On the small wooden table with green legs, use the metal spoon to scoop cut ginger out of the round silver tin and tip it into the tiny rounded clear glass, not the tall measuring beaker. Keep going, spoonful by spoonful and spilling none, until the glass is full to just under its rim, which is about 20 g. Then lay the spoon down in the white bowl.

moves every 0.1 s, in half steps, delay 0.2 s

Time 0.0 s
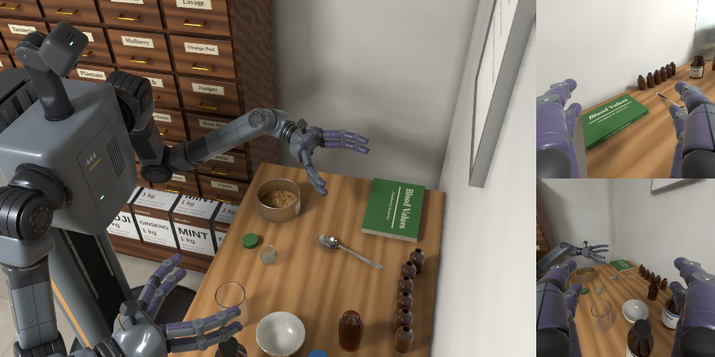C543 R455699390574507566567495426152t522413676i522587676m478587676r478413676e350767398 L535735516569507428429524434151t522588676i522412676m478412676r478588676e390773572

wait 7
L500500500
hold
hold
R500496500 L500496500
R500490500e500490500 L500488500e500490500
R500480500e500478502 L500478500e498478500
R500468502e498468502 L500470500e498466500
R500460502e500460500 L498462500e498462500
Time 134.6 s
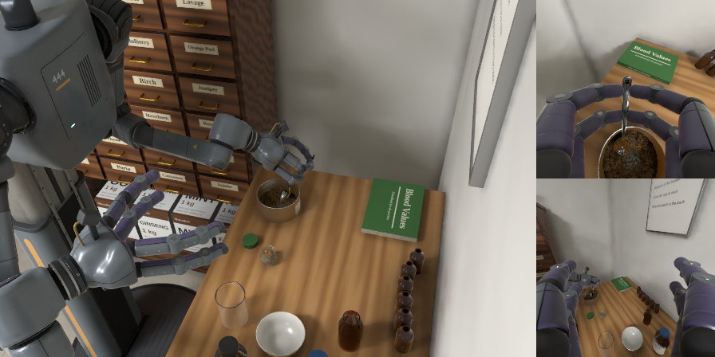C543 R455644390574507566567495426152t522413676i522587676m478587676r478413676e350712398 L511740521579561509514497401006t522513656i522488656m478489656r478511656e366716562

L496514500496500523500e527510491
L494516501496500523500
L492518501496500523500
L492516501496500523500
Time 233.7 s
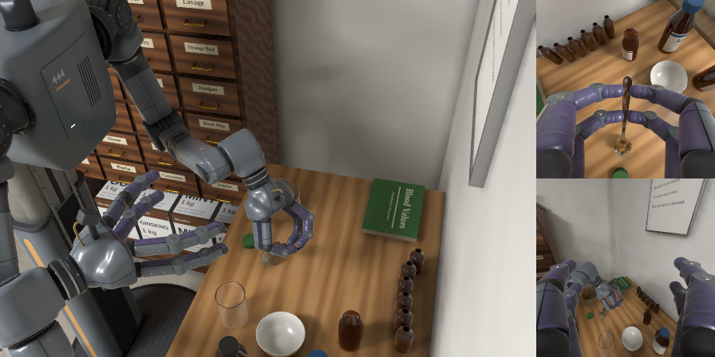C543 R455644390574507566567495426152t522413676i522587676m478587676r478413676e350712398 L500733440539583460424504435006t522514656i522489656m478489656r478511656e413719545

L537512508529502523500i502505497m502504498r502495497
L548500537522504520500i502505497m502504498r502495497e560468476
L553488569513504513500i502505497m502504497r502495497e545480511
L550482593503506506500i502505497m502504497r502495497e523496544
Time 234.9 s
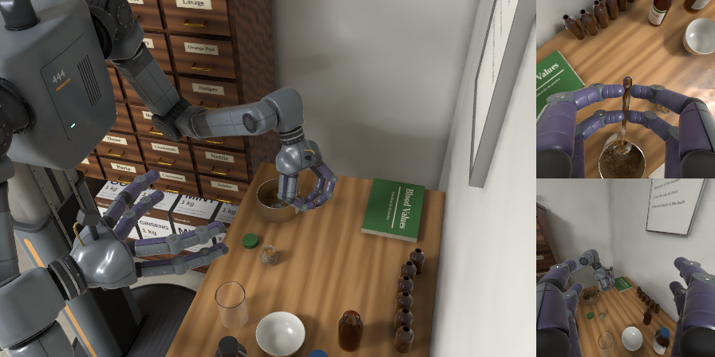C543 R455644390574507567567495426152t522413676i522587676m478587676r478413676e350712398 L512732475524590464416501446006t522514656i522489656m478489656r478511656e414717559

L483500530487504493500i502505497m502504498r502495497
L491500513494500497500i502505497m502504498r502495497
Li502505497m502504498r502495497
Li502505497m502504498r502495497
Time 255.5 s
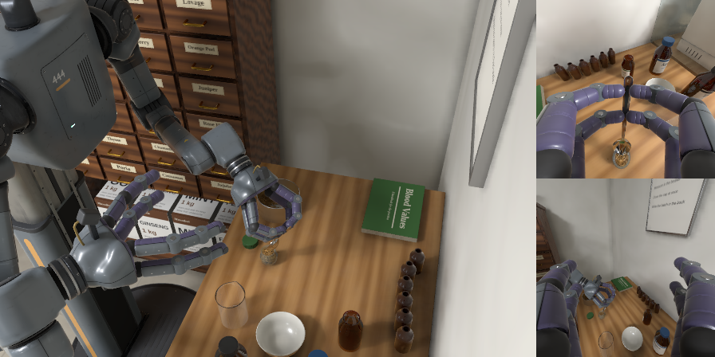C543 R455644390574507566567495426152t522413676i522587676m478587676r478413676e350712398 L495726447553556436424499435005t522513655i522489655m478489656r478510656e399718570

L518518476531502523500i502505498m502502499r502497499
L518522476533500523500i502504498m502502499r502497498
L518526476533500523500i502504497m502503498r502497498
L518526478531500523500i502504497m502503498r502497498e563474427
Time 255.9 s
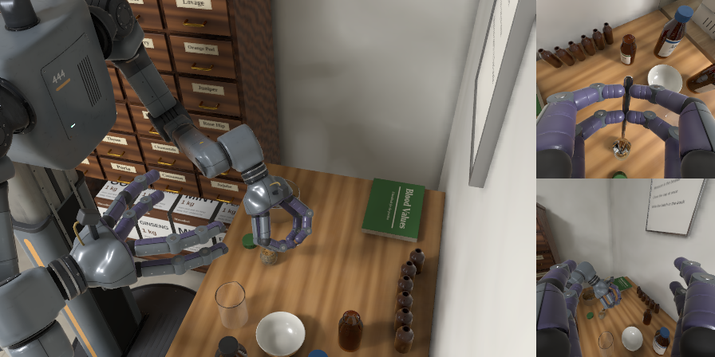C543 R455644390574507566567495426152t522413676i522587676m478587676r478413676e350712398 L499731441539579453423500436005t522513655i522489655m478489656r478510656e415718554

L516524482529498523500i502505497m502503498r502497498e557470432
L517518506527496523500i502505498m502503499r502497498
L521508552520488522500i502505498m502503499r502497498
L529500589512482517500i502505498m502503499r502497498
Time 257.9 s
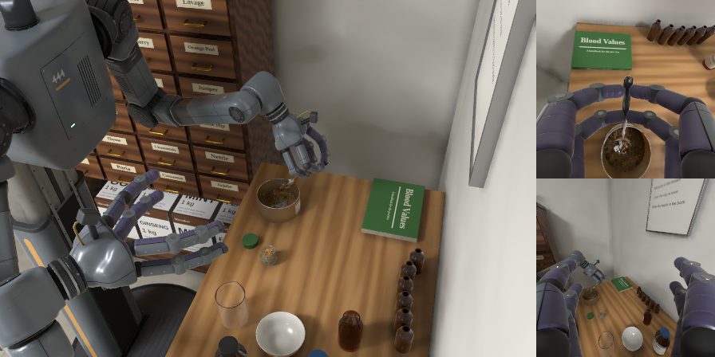C543 R455644390574507567567495426152t522413676i522587676m478587676r478413676e350712398 L518730507554579472465491407005t522513655i522489655m478490656r478510656e395717574

Li502504498m502503498r502496498
Li502504498m502503498r502496498
L498500500i502504498m502503498r502496498
Li502504498m502503498r502496498
L500500500i502504498m502503498r502496498
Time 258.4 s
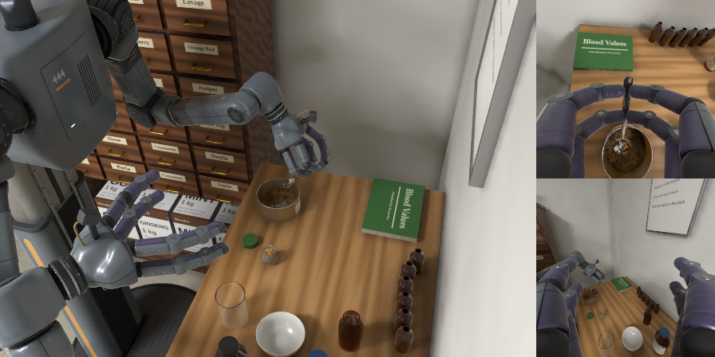C543 R455644390574507567567495426152t522413676i522587676m478587676r478413676e350712398 L518730508555579472465491407005t522513655i522489655m478490656r478510656e394717574

L500502500500500498500i502504498m502503498r502496498
L496504502497500494500i502504498m502503498r502496498
L492510503497500490500i502504498m502503498r502496498
L488516505497498486500t500498499i502504498m502503498r502496498
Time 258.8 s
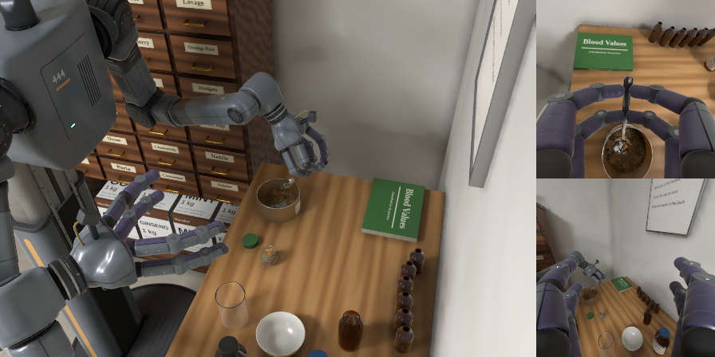C543 R455644390574507566567495426152t522413676i522587676m478587676r478413676e350712398 L518731508555578472465491407005t522513655i522489655m478489656r478510656e393717574

L487522507494498484500i502504498m502503498r502496497
L487526507494498484500i502504498m502503498r502496497
L488528505497498488500i502504498m502503498r502496497e455492511
L492528503499500492500i502504498m502503498r502496497
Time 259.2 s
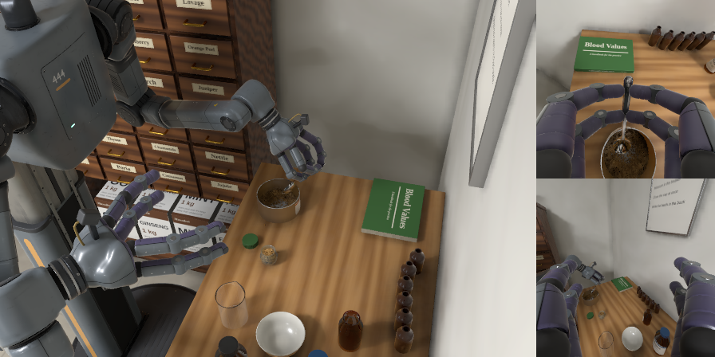C543 R455644390574507567567495426152t522413676i522587676m478587676r478413676e350712398 L516734509562572470465491407005t522513655i522489655m478489656r478510656e384716576

L494526503500500496500i502504498m502503498r502496497
L492522503i502504498m502503498r502496497
L488518503500500502500i502504498m502503498r502496497
L486514505503500508500i502504498m502503498r502496497
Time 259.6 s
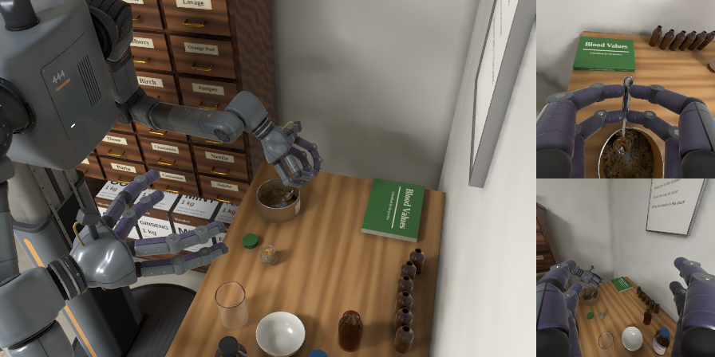C543 R455644390574507567567495426152t522413676i522587676m478587676r478413676e350712398 L515740509567568469465492407005t522513655i522489655m478490656r478510656e376715578

L486512505505500514500i502504498m502503498r502496497
L486512505506500517500i502504498m502503498r502496497
L488514505506500519500i502504498m502503498r502496497
L488516505506500521500i502504498m502503498r502496497
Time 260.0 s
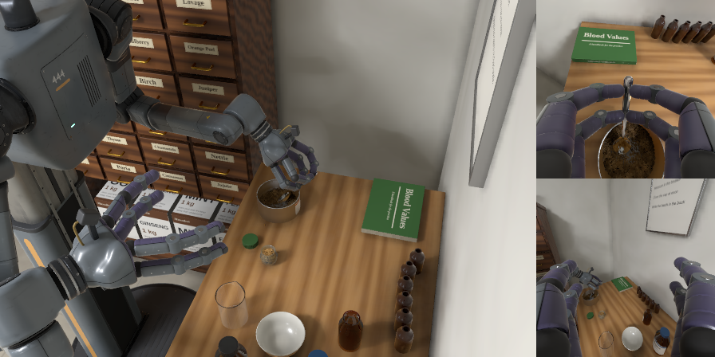C543 R455644390574507566567495426152t522413676i522587676m478587676r478413676e350712398 L512743511564572471466492406005t522513655i522489655m478490656r478510656e376714578

L490516505508498519500i502504498m502503498r502496497
L490516505512496517500i502504498m502503498r502496497e530504495
L492504503511492509500i502504498m502503498r502496497e521504494
L494484503510490499500i502504498m502503498r502496497
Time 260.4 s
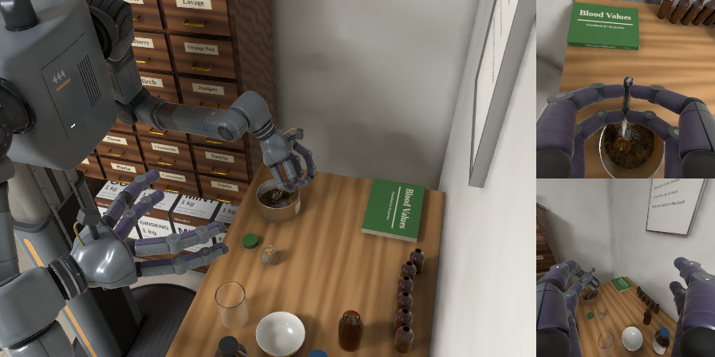C543 R455644390574507566567495426152t522413676i522587676m478587676r478413676e350712398 L509747512553581475468492406005t522513655i522489655m478490656r478510656e381716577

L492468503507492489500i502504498m502503498r502496497
L486460503502494480500i502504498m502503498r502496497
L482460504498496476500i502504498m502503498r502496497
L484464504496498478500i502504498m502503498r502496497
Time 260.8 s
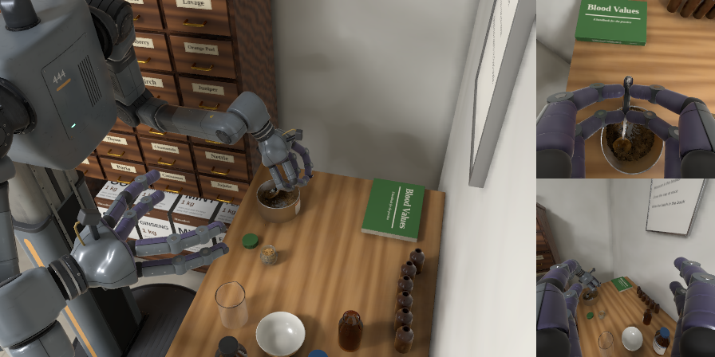C543 R456644390574507566567495426152t522413676i522587676m478587676r478413676e350712398 L508745513554583484473499404005t522513655i522489655m478490656r478510656e382716576

L490472501496498484500i502504498m502503498r502496497
L500478496497498492500i502504498m502503498r502496497
L505484493i502504498m502503498r502496497
L507486491i502504498m502503498r502496497
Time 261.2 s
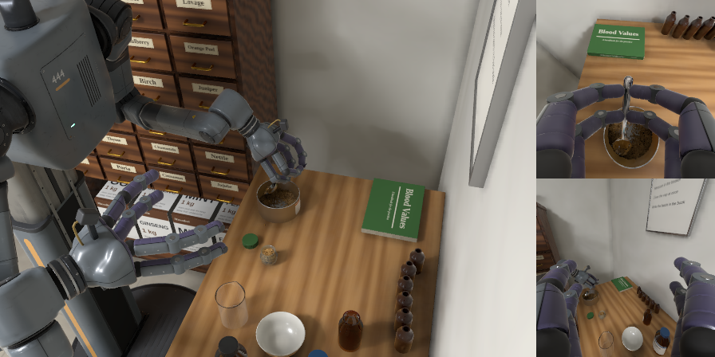C543 R455644390574507567567495426152t522413676i522587676m478587676r478413676e350712398 L505736514566573484476500403005t522513655i522489655m478490656r478510656e372714578

L507488491503502506500i502504498m502503498r502496497e528506497
L509490493503502512500i502504499m502503498r502496497e542510496
L515496492504502518500i502504499m502503498r502496497e559514484
L521504488505502526500i502504499m502503498r502496497e576518472
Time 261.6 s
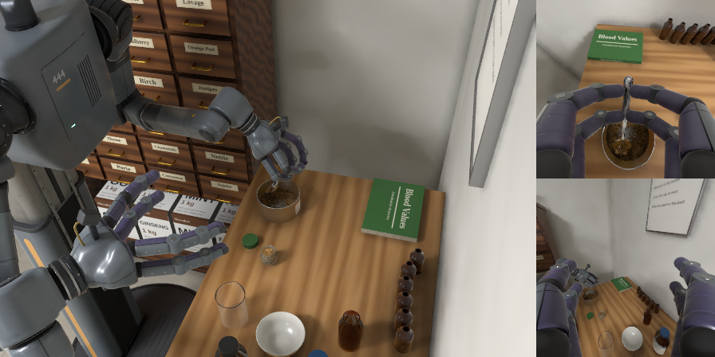C543 R455644390574507566567495426152t522413676i522587676m478587676r478413676e350712398 L506733512566574484476500403005t522513655i522489655m478490656r478510656e375715577

L524508483505504532500i502504498m502503498r502496497
L524510483508504535500i502504498m502503498r502496497
L524510483508504537500i502504498m502503498r502496497
L524512481506504538500i502504498m502503498r502496497
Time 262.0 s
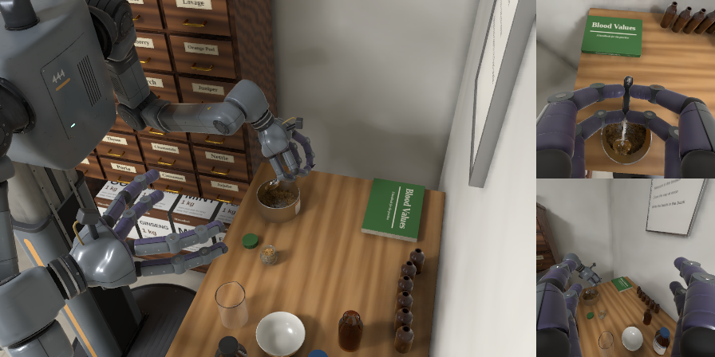C543 R455644390574507566567495426152t522413676i522587676m478587676r478413676e350712398 L510734509552584485474499404005t522513655i522489656m478490656r478510656e390718571

L528516463505508534500i502504498m502503498r502496497
L536522436509514525500i502504498m502503498r502496497
L537522414510520517500i502504498m502503498r502496497
L534520402507526511500i502504498m502503498r502496497e577476450
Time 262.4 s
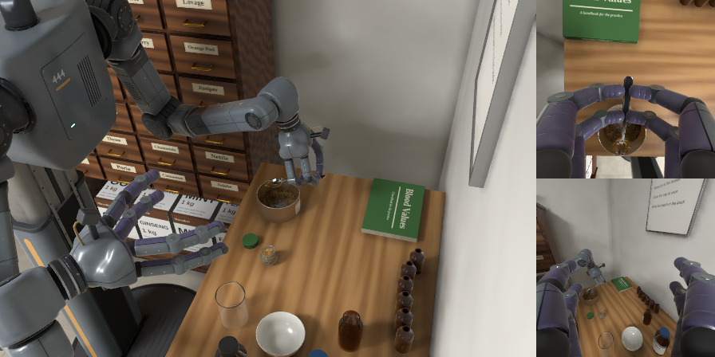C543 R455644390574507566567495426152t522413676i522587676m478587676r478413676e350712398 L514738504527596488470497405005t522513655i522489656m478490656r478510656e411718560

L526518397507528507500i502504498m502503498r502496497
L515518396507528505500i502504498m502503498r502496497
L499516396507528505500i502504498m502503498r502496497
L485514395504528504500t500498500i502504498m502503498r502495497
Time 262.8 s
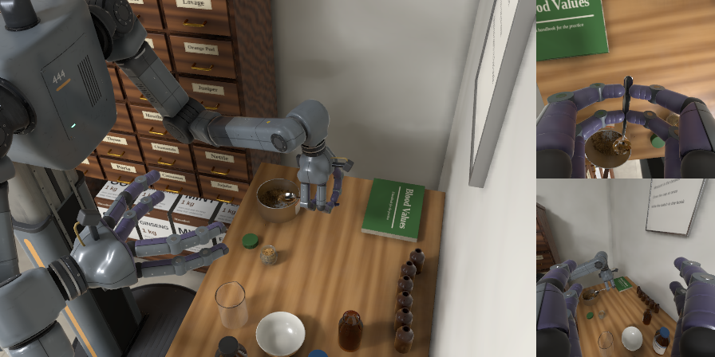C543 R456644390574507566567495426152t522413676i522587676m478587676r478413676e350712398 L521743483514599492454499411005t522513655i522489656m478490656r478510656e428713547

L473512394504528500500i502504498m502503498r502495497
L465510397504526500500i502504498m502503498r502495497e511486455
L458508402502524498500i502504498m502503498r502495497e506488459
L450506409500522498500i502504497m502503497r502496496
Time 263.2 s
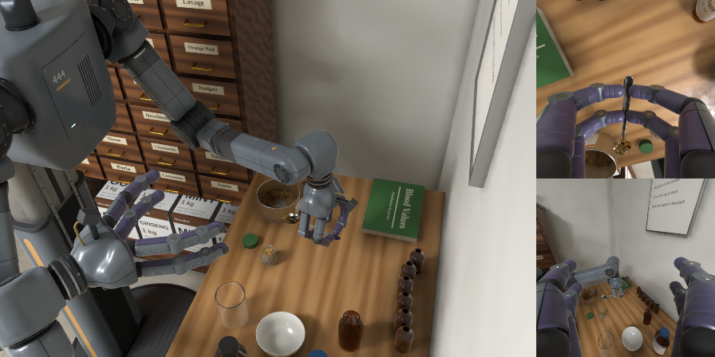C543 R456644390574507566567495426152t522413676i522587676m478587676r478413676e350712398 L519746460510599495436502423005t522513655i522489656m478489656r478510656e435708534

L448502423498518498500
L451500439498514496500
L461500456498510496500
L475500474498508498500
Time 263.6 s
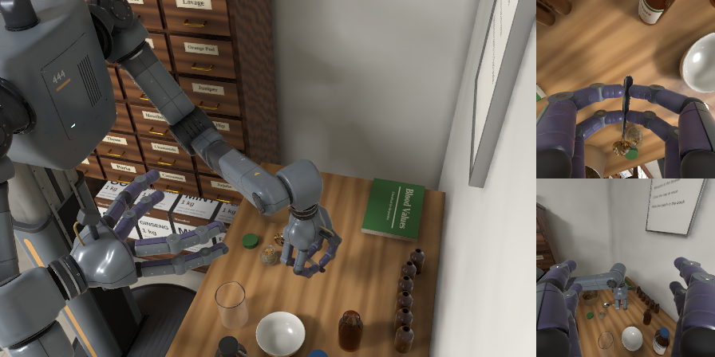C543 R456644390574507566567495426152t522413676i522587676m478587676r478413676e350712398 L510748442510599495425504434005t522513655i522489656m478489656r478510656e435706525

L489498489
L496500496
hold
hold
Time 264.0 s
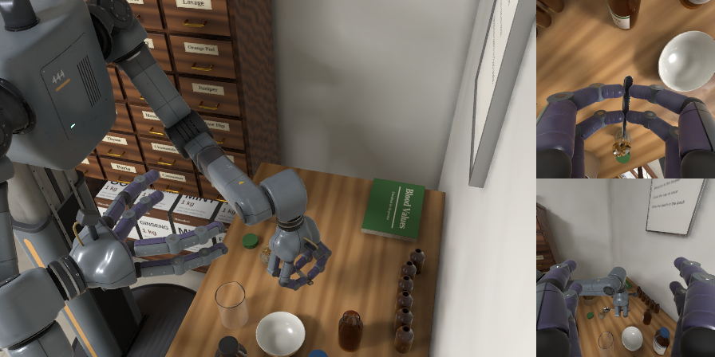C543 R455644390574507566567495426152t522413676i522587676m478587676r478413676e350712398 L503748434512599493420505440005t522513655i522489656m478489655r478510656e433706522

hold
L500498502498498500500
L502496504496496500500
L507496509492494499500
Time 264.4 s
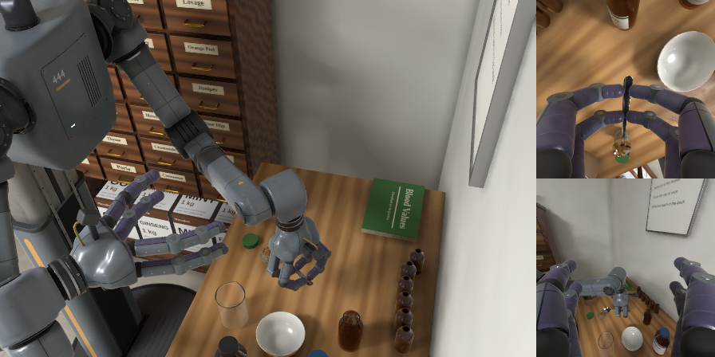C543 R455644390574507566567495426152t522413676i522587676m478587676r478413676e350712398 L503748433511599493420505440005t522513655i522489656m478489655r478510656e433707522

L509494513486492499500
L512490517480488498500
L512486523475486495500
L509484525473486491500e465528554
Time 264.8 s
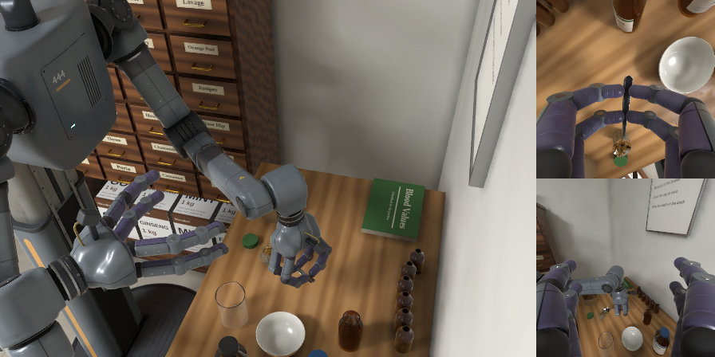C543 R455644390574507567567495426152t522413676i522587676m478587676r478413676e350712398 L504747434512598486423501436005t522513655i522489656m478489655r478510656e431708525

L505482526471488489500
L497478524472492485500
L492474523474494481500
L486474520476498478500
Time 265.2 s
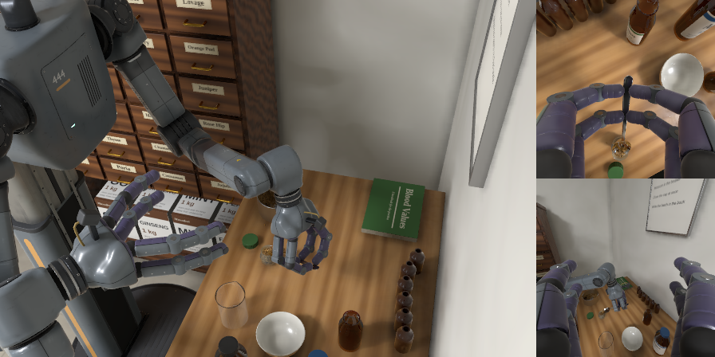C543 R455644390574507567567495426152t522413676i522587676m478587676r478413676e350712398 L506743439520593468430491429005t522513655i522489656m478489655r478510656e423714536

L482474518478500478500
L482474516480500480500
L484476518482500480500
L484482516484500482500
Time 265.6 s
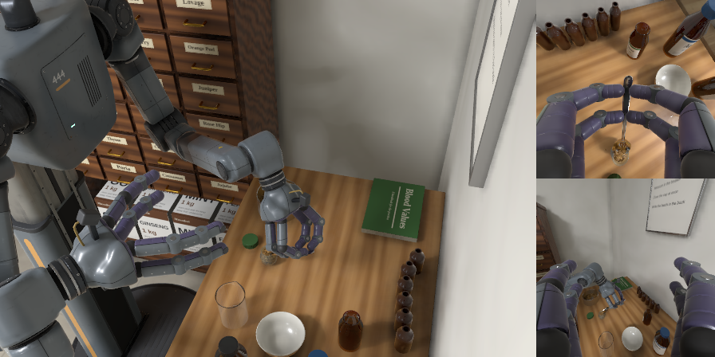C543 R455644390574507567567495426152t522413676i522587676m478587676r478413676e350712398 L504738442533583454430489429005t522513655i522489656m478489655r478510656e411719548

L483484514484500484500
L484484516484500484500
L484486516484500484500e454496545
L484486516484500484500e454494545
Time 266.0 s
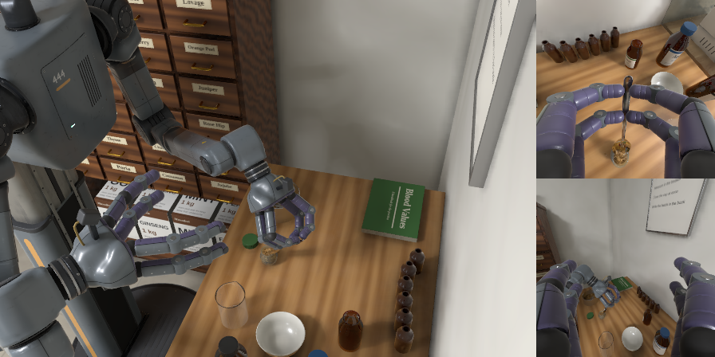C543 R455644390574507567567495426152t522413676i522587676m478587676r478413676e350712398 L501732446545569443428490431005t522513655i522489655m478489655r478510656e400720557

L482486518482500484500
L482488520482500482500
L480488520482500480500
L478488518482500480500
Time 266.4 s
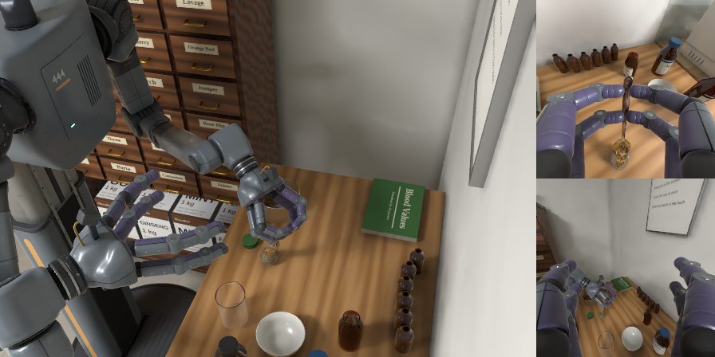C543 R455644390574507567567495426152t522413676i522587676m478587676r478413676e350712398 L497728449553555435427490432005t522513655i522489655m478489655r478510656e390719567

L478492520482500482500
L480492522482500482500
L478494522480500482500
L476496523480500480500
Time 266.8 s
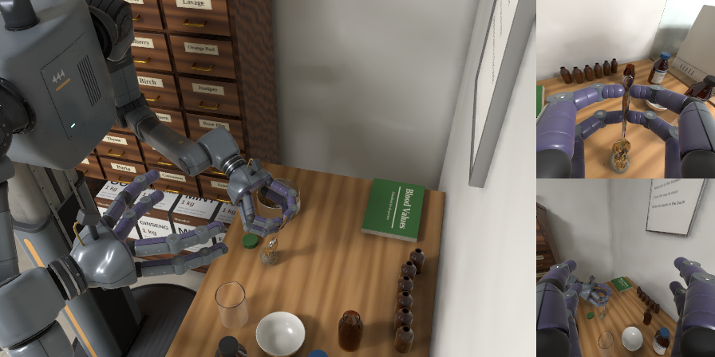C543 R455644390574507567567495426152t522413676i522587676m478587676r478413676e350712398 L493725453559540429426491434005t522513655i522489655m478489655r478510656e377716574

L476498523482500480500
L474500525480500478500
L473500527477498476500
L471504529477498476500
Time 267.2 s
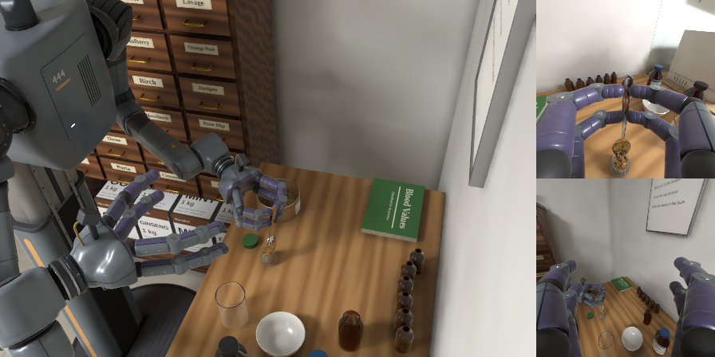C543 R455644390574507567567495426152t522413676i522587676m478587676r478413676e350712398 L489723458563521425424493435005t522513655i522489656m478489655r478510656e366711580

L469506529475500476500
L469508529475500476500
L473510529477500476500e488494501
L476512525480500480500e496500496
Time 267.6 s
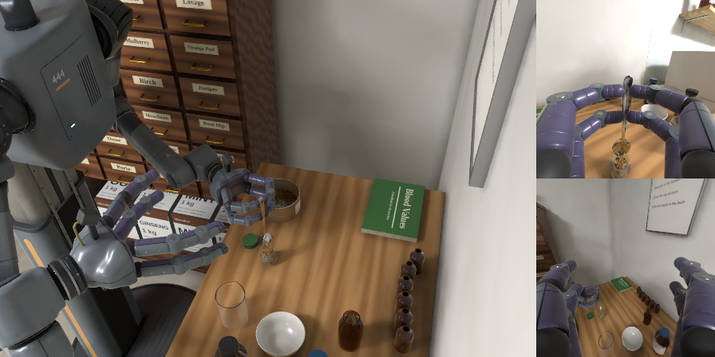C543 R455644390574507567567495426152t522413676i522587676m478587676r478413676e350712398 L481723465564494424424495436005t522513655i522489656m478489655r478510656e359707583

L480510518484500484500
L489506509491500491500
L498502502496500496500
hold
